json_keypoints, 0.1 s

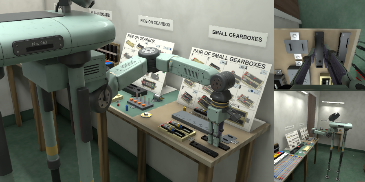R 611 -281 22, 0 0 -100, -100 0 0, 24. Base. Camera -261 -836 628, 59 71 -37, 77 -64 -1
{"arm": {"points": [611.0, -280.5, 141.8, 632.5, -280.5, 21.7, 588.6, -280.7, 21.9]}, "base": [0.0, 0.0, 0.000]}

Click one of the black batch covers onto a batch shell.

{"arm": {"points": [610.9, -279.8, 148.3, 628.0, -279.8, 28.2, 593.0, -280.0, 28.4]}, "base": [0.0, -0.2, 0.000]}
